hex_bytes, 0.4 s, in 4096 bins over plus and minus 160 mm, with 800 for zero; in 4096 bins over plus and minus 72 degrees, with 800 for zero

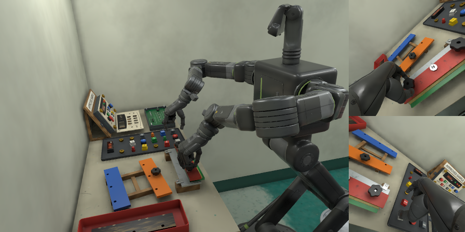R -34 513 1102, 0 100 0, -99 0 -11, 34, tips 14 13 124, 15 81 126, 7 44 74, -10 40 66, -21 39 59. L 22 549 837, 1 100 0, 99 -1 11, 16, tips 17 -26 124, 15 -69 125, 7 -45 63, -10 -42 56, -22 -42 51. Base. Camera 637, -3 38 92, 100 7 0

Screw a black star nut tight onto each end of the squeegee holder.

8047FF7FF800800800A3F8008008008008008008008008008008008008008008008067FD80280E7FEA71FFD800800800800800800800800800800800800800800800800800800
